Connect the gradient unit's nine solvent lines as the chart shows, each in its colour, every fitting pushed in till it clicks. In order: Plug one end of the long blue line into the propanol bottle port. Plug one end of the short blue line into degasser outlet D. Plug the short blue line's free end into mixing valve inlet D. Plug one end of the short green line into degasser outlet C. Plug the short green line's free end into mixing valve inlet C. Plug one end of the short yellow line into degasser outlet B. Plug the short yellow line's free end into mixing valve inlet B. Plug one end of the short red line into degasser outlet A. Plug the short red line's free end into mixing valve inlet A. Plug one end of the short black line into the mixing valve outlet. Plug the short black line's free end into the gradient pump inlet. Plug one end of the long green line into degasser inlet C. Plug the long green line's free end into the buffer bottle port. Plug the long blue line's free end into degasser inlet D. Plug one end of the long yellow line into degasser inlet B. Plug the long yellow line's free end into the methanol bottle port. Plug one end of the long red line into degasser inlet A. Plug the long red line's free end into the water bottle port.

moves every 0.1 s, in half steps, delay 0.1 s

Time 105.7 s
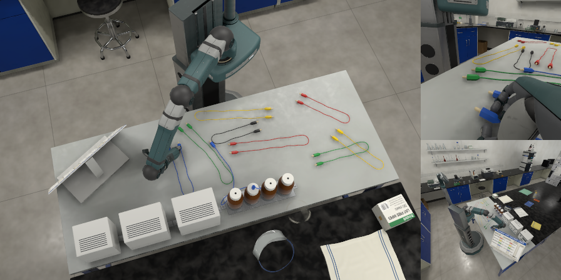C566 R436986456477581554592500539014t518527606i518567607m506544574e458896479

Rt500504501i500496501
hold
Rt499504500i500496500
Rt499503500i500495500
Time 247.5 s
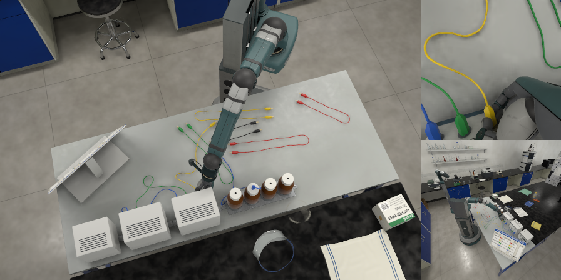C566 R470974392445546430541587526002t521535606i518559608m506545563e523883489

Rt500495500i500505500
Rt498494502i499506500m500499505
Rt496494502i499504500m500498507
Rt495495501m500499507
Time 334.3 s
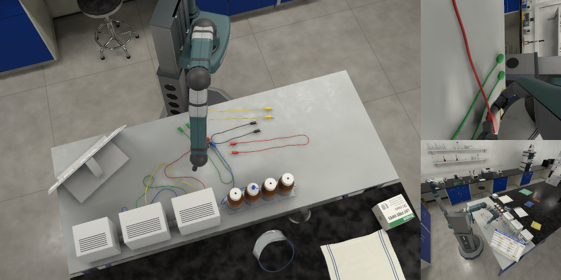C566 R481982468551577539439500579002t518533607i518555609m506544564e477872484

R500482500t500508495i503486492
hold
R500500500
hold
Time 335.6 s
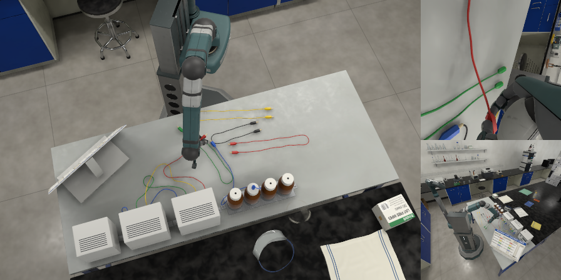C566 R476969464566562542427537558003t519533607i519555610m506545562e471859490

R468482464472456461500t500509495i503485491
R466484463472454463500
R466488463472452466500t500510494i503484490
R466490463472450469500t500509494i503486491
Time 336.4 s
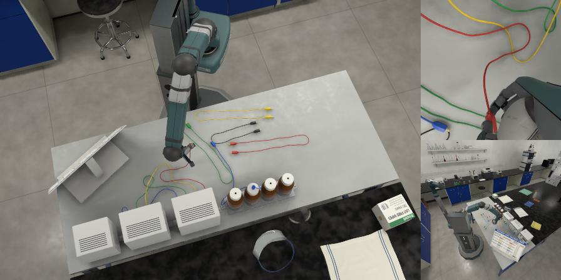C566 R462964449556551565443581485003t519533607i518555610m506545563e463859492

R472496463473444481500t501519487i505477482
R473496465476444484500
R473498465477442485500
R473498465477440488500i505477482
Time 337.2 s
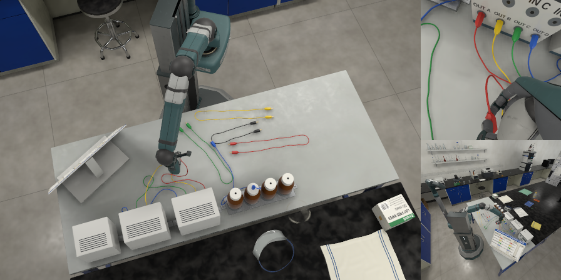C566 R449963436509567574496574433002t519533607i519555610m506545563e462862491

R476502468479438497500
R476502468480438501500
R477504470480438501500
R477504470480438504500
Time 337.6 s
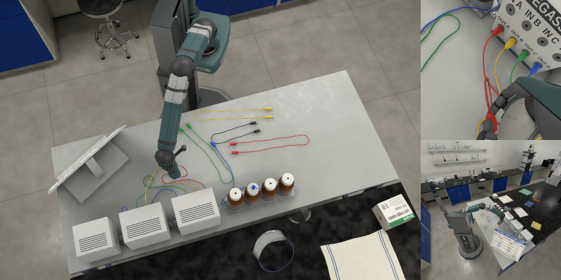C566 R442964427477578558533563429002t519533607i519555610m506545563e462862491

R477504470481438505500
R476506471484438508500
R476508471483438511500
R476510471482438513500
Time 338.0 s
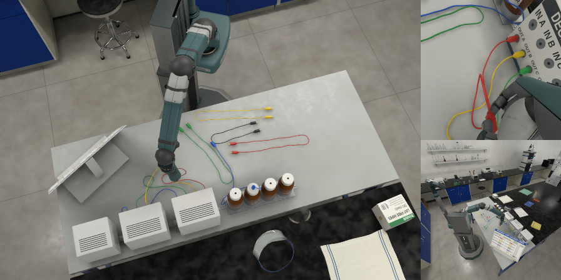C566 R436965420452582532559557443002t519533607i519555610m506545563e462861491

R476510471483438514500
R477512472486438517500
R476512471484440518500t501518488
R477512470484440521500t500514491i504480486m500500499
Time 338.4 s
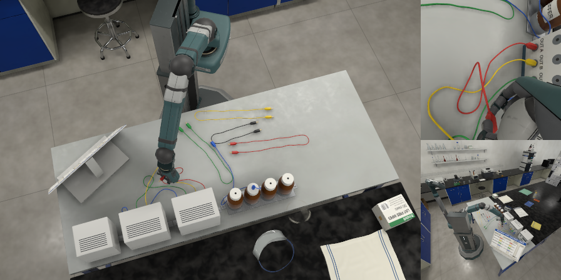C566 R431967412437578497574559466002t519533607i519555610m506545563e461861492

R477514470485440523500t500511493i503483489
R477516470488440526500t500509494i503484490
R477516467487442529500t500508495i503485491
R477516467487444529500t500510493i503483489
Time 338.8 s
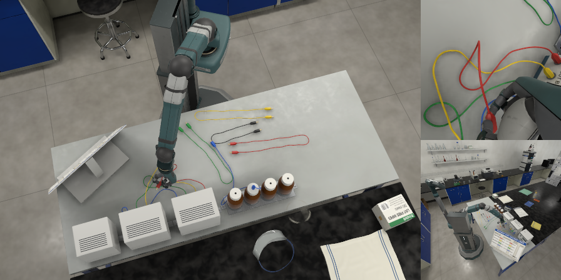C566 R426970406433566466573568489002t519533607i519555610m506545562e460862491

R480518467489446530500t500513492i504482488m500500501
R485518466490448532500t501515491i505480486
R489514468492452530500t501517489i505478484
R494512471492460528500t501519487i505477482
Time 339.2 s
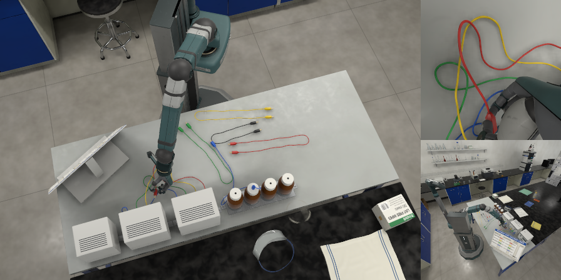C566 R423973396442547433554583511003t519533607i518555610m506545563e459867489

R500506469493472519500i506476482
R508504462498484510500t501516490i505479485m500500499
R508500470t500512493i503483489m500500498
Rt500509495i503485491m500500499
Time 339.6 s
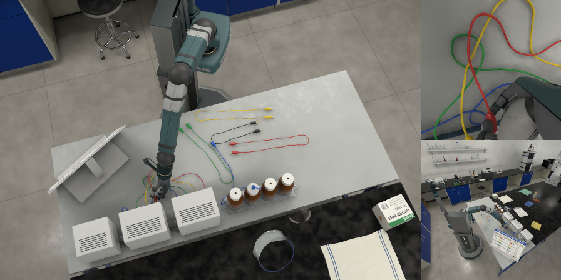C566 R423974389450538422542589516002t519533607i518555610m506545563e459870488

hold
R501500502m500500501
hold
R498500510
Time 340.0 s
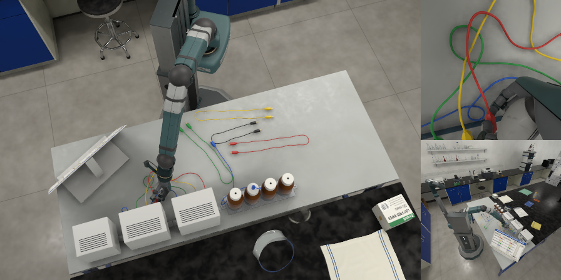C566 R423974388450538422542589517003t519533607i519555610m506545562e459872487

R493500526500502500500
R495494544496510495500
R498490557493522488500
R512482571487534482500t500511494i503484490
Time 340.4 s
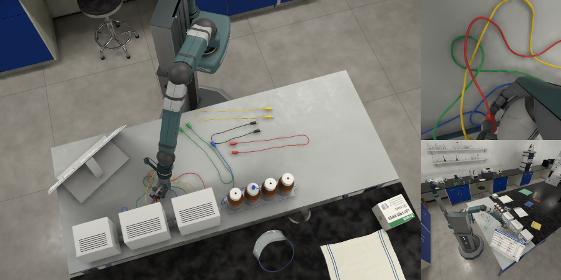C566 R423974393448538423543589515003t519533607i519555610m506545562e459868489

R531476584484542474500t500513492i503482488
R547472591480546470500t501515490i504480486
R556474592479546465500t501517489i505479484
R562478589478544464500t501519488i505477483
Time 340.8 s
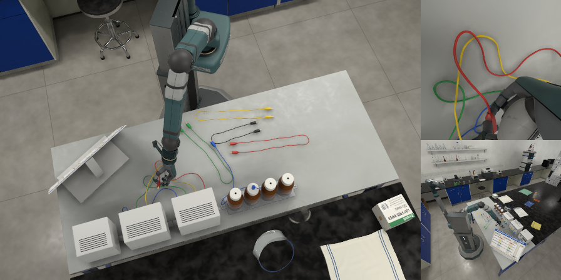C566 R429969412434541437561578486003t519533607i519555610m506545562e463850498

R567482587479542463500t502520487i506476482
R567486587481540461500
R570492587479540460500
R570498587478538458500t501520487
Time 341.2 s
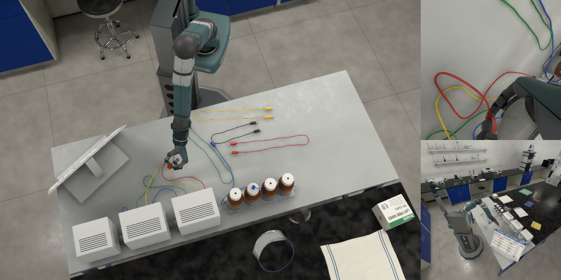C566 R441966429429549450570559459002t519533607i518555610m506545562e467842503

R569506586480538457500
R561518582483536457500
R551530580483534457500
R526542559485534463500
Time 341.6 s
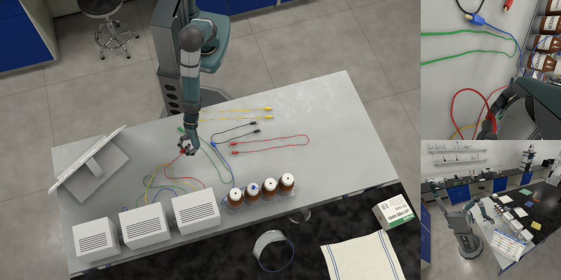C566 R455967447434564460568529433002t519533607i518555610m506545562e472837507

R493546529488532471500
R454550502493530482500
R425552485496526493500
R410540476499522498500t500516490i505479485
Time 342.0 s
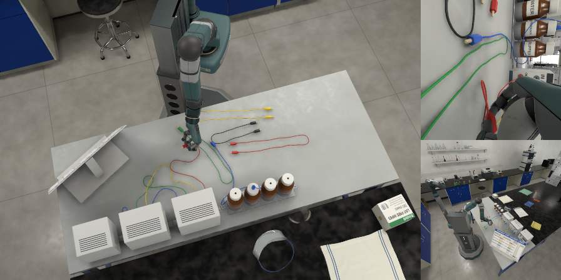C566 R453978455440574470553509416002t519533607i518555610m506545562e466847499

R409524475500520500500i505479484
R418510480501516502500t500519488i505477482
R432504484501512502500t501520487i506476481
R447504487500510500500
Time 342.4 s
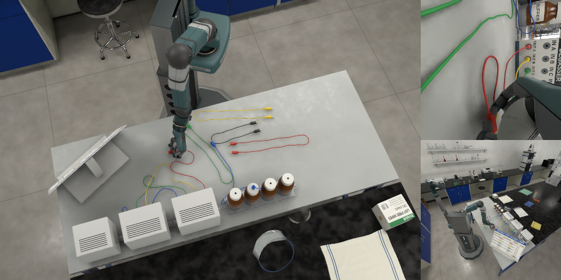C566 R435983450437575478541509409002t519533607i519555610m506545562e457852498

R458506491498508501500t501518489i505478483
R468506493498506501500t500514492i504481487
R475506495500504500500t499509494i503485490m500500499
R485504497t499509495i503485491
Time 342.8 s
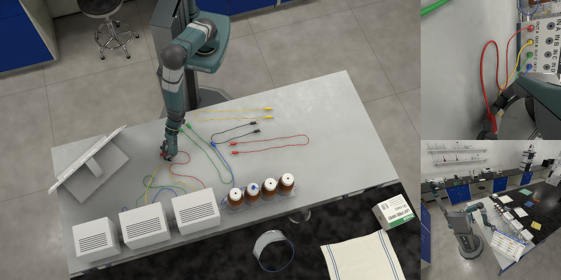C566 R427984448436574481537508407002t519533607i519555610m506545562e453853499

R492504499500502500500t499510494i503484490m500499500
Rt500513492i504482488m500500501
R498504501t500515490i504480486
Rt500515491i504481487
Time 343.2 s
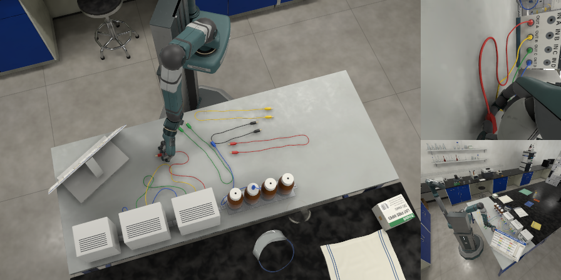C566 R426984448436574482535508407003t519533607i518555610m506545562e453854499

Rt500507496i502491495
R501500502t500499500i500500501
Rt500497500i499502500m500500499
R500502500t500495500i499504500
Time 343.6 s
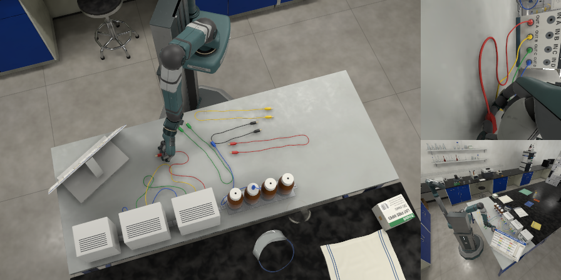C566 R426984448436574482535508407004t519532607i519556610m506545562e453853499

Rt499492500i499511498m500499504
Rt499493501i499512498m500498507
Rt499500499i499510497m500499508
Rt500505499i500502499m500499507
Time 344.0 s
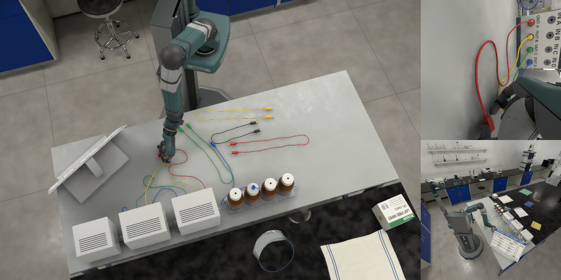C566 R426984448436574482535508407017t518523608i517567608m506544567e453854499

R500498500t500503499m500500505
R500496500m500500503
R500492500m500500502
R500486500m500500501
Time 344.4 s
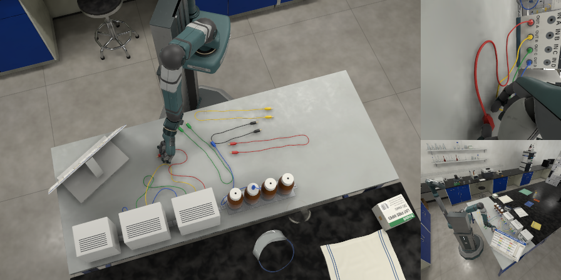C566 R426984448436574482536508407014t518527607i517568607m506543573e453853499

R500476500
R500466500
R500466500
R500478500
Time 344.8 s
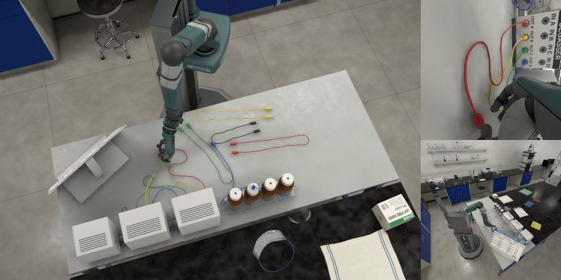C566 R426978448436574482536508407014t518527607i517567607m506543574e455848502

hold
hold
hold
hold
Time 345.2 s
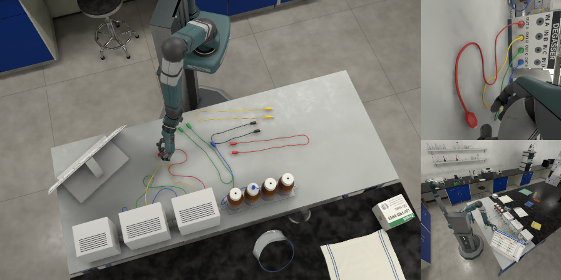C566 R426976448436574482536508407014t518527607i517567607m506543574e455847503

hold
hold
hold
hold
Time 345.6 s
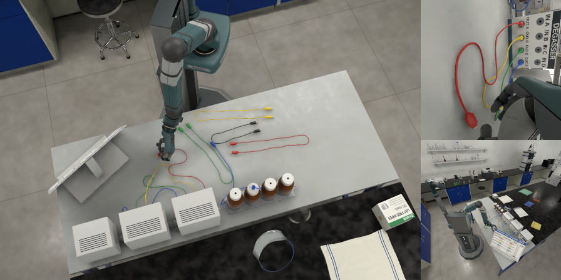C566 R426976448436574482536508407014t518527607i517567607m506543574e455847503

hold
R500488500
R501476502497500500500
R504466505494500499500
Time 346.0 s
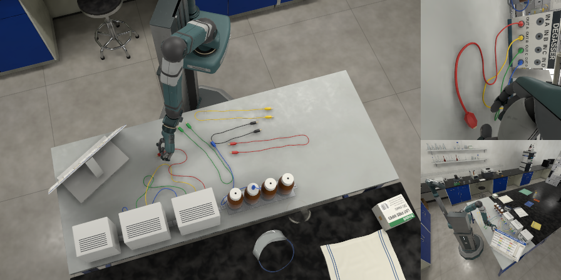C566 R425976448436574482536508407014t518527607i517567607m506543574e455846503

R506466508493502501500
R505478506
R503492503
R500498500498500501500
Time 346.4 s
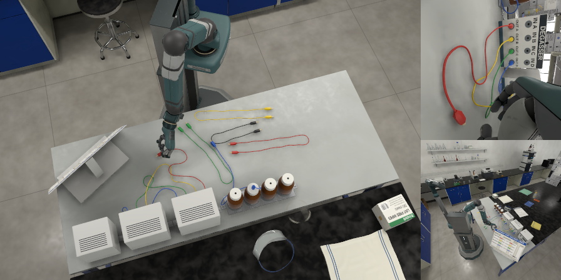C566 R427970449435574480535505406014t518527607i517567607m506543574e457842507

hold
R500500500
B499500501
B491500509
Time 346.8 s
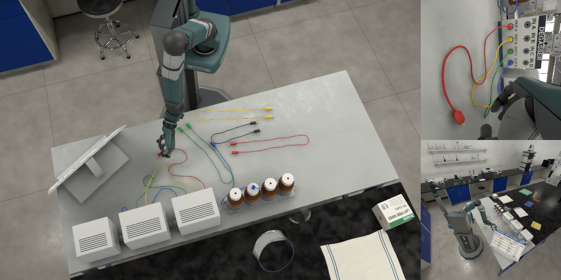C566 R427969449435573479535504406014t518527607i517567607m506543574e457842507

B475499524
B460499539
R496500501 B452498546
B452498546
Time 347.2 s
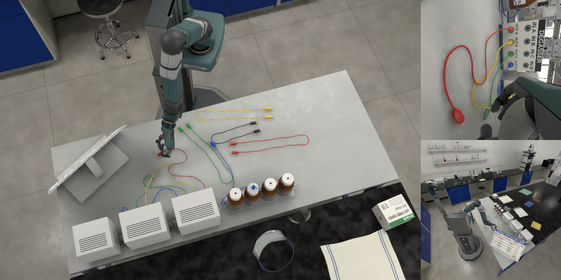C566 R424969449437573474542504409014t518527607i517567607m506543574e449842509

B461499538
B476499522
hold
R504500500
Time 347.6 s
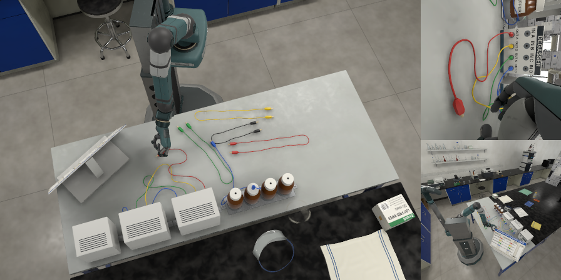C566 R422969449440573468550504413014t518527607i517567607m506543574e443842510

hold
hold
hold
R500500500
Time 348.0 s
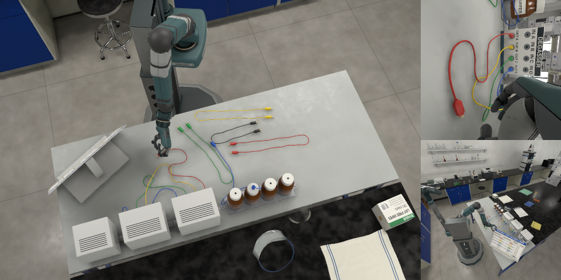C566 R422969449440573468550504414014t518527607i517567607m506543574e442842510

hold
hold
R506518503496500500500
R513536506493500500500
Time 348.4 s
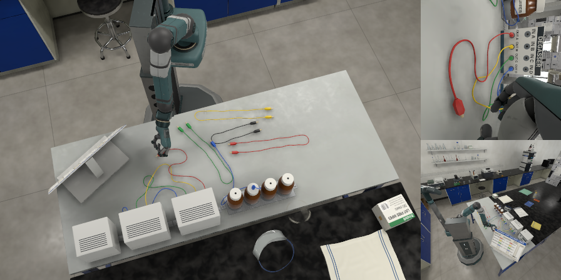C566 R422970449439573468550504413014t518527607i517567607m506543574e442843509

R510544506493500500500
R504538502
R501522502
R503508501
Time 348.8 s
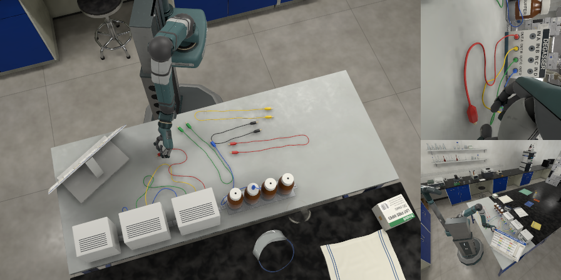C566 R424978449440572465550500413014t518527607i517567607m506543574e441850504

hold
hold
R500508500
R500516500
